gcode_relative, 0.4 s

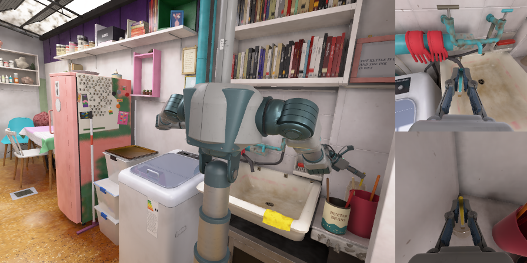R 681 -467 210, 23 -86 -45, -96 -26 1, 9. L 539 170 320, 86 -24 -46, -27 -96 0, 9. Base. Camera -598 -327 539, 80 58 -16, 59 -81 6

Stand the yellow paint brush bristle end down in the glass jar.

T1 G91 G1 X-0.8 Y0.2 Z-4.0 A0.0 B0.0 C0.0 S0.0
T2 G91 G1 X0.0 Y0.0 Z0.0 A0.0 B0.0 C0.0 S0.3
